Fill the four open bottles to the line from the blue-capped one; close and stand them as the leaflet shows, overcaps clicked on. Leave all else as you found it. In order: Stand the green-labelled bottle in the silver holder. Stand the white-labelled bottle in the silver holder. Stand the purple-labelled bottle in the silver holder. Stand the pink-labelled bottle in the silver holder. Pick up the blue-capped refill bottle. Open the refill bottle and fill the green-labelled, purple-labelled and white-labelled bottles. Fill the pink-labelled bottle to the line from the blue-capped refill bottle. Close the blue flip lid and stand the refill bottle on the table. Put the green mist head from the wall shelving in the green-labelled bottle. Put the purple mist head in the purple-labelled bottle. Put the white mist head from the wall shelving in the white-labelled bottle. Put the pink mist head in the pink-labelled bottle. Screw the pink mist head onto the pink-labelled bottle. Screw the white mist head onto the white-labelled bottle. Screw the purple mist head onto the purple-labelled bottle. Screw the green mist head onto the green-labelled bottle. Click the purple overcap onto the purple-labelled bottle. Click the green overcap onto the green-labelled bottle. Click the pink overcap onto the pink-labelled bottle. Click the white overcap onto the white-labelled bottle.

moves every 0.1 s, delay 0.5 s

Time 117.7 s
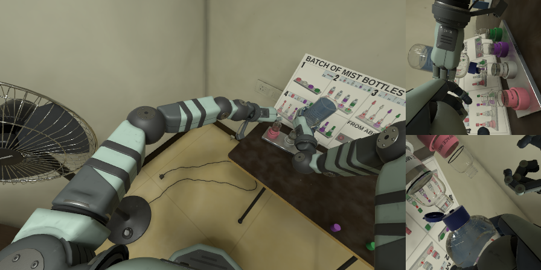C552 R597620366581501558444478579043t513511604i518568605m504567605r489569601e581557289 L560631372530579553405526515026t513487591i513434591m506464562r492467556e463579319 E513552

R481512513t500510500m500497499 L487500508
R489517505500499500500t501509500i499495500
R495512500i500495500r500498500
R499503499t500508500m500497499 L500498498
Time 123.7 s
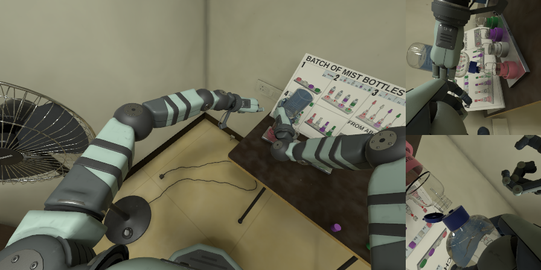C552 R582620376581501558443478579042t513512603i518567604m504566605r490569602e581563290 L546630383530579553405526515026t513487591i513434591m506464562r492467556e455578320 E513552

hold
hold
hold
Rt500528494i500483498m501492497
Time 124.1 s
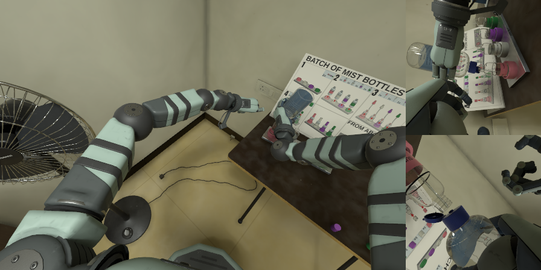C552 R582620376581501558443478579042t513512604i517567604m503566605r489569602e581563290 L546630383530579553405526515026t513487591i513434591m506464562r492467556e455578320 E513552

Rt499520497i500488499m501494498r501495500
Rt499515499i500490500m500495499r501496500
Rt499512500i499492500m500495499
Rt500510500i499493500m500496499r500497500
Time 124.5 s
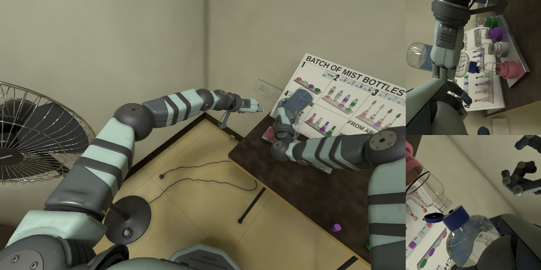C552 R582620376581501558443478579042t513512604i517567604m503566605r489569602e581563290 L546630383530579553405526515026t513487591i513434591m506464562r492467556e455578320 E513552

Rt500510500i499494500m500497499r500498500
Rt500509500
Rt500508500i500495500
Rt500512500i500493500
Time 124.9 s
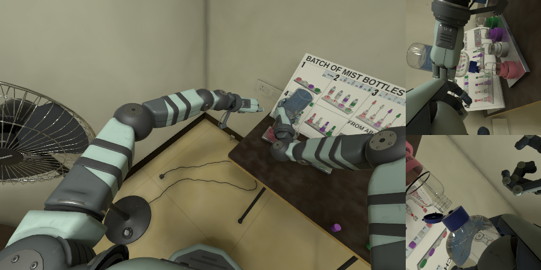C552 R582620376581501558443478579044t513511604i518568605m504567605r490569602e581563290 L546630383530579553405526515026t513487591i513434591m506464562r492467556e455578320 E513552

Rt501525496i500485498m500493498r500496499
Rt503539490i499477496m500488497r500494499
hold
Rr500493499
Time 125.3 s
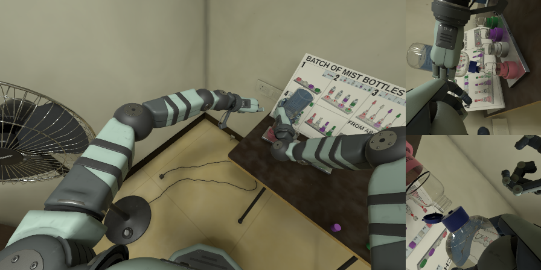C552 R582620376581501558443478579047t512508604i517569605m504567605r490569602e581563290 L546630383530579553405526515026t513487591i513434591m506464562r492467556e455578320 E513552

Rt502534491
hold
hold
hold
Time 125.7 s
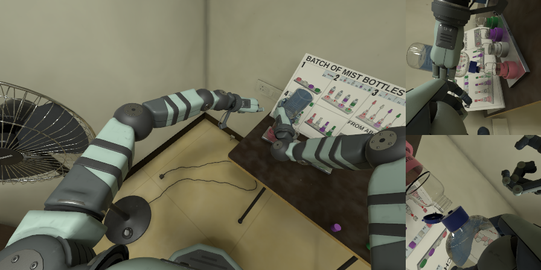C552 R582620376581501558443478579043t513511604i518568604m504566605r490569602e581563290 L546630383530579553405526515026t513487591i513434591m506464562r492467556e455578320 E513552

hold
hold
hold
hold
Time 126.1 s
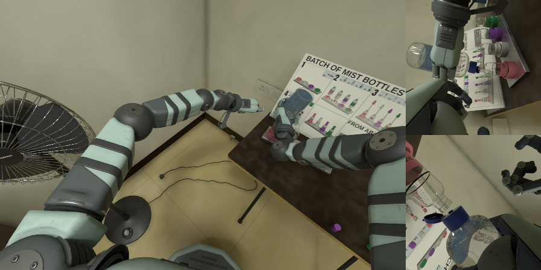C552 R582620376581501558443478579042t513512603i517568604m503566605r489569602e581563290 L546630383530579553405526515026t513487591i513434591m506464562r492467556e455578320 E513552

hold
Rt502531493i500480497m501490497
Rt501523497i500485499m501493498r501495500
Rt500517499i500489500m500495499
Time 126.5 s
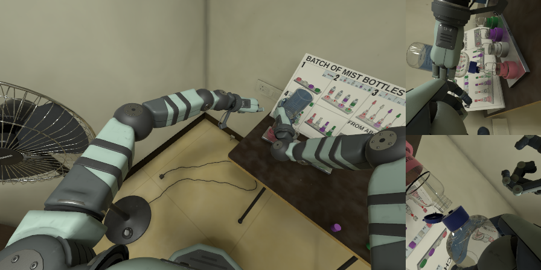C552 R582620376581501558443478579042t513512603i517568604m503566605r489569602e581563290 L546630383530579553405526515026t513487591i513434591m506464562r492467556e455578320 E513552

Rt500513499i500491500r500496500
Rt500511500i500492500m500496499r500497500
Rt500510500i500493500
Rt500509500i499494500m500497499
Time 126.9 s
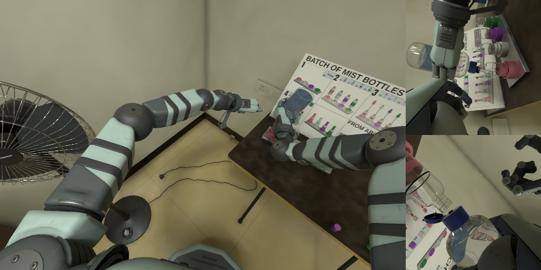C552 R582620376581501558443478579042t513512604i517568604m503566605r489569602e581563290 L546630383530579553405526515026t513487591i513434591m506464562r492467556e455578320 E513552

Rt500509500r500498500
Rt500512500i499492500
Rt501525496i500485498m500493498r500496499
Rt503539490i500477496m501488497r500494499
